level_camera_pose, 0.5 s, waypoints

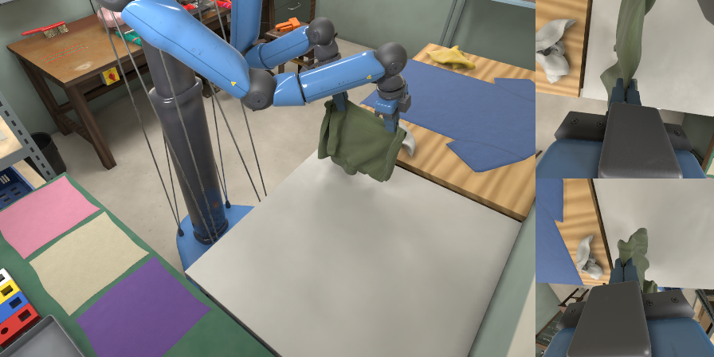R 332 617 788, 26 96 11, -59 25 -77, 6. L 210 617 894, 34 90 -28, -64 0 -77, 8. Base. Camera 1047, -2 72 69, 100 3 0
R583654447526596511441525423006 L552654473534590472436500423008 B500500500

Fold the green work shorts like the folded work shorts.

R583654446527596510441525423005 L552654473534590472436500423006
